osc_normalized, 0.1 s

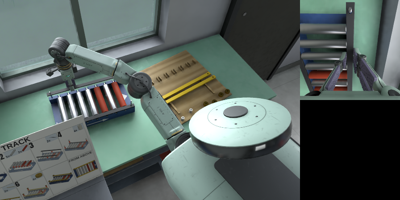R 852 200 95, 0 0 -100, 97 -25 0, 17. Base. Camera 34 403 1083, 44 -39 -81, -60 -79 5

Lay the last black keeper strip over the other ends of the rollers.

[0.000, 0.000, -0.023, 0.000, 0.000, 0.000, 0.84, 0.000, 0.000, 0.000]
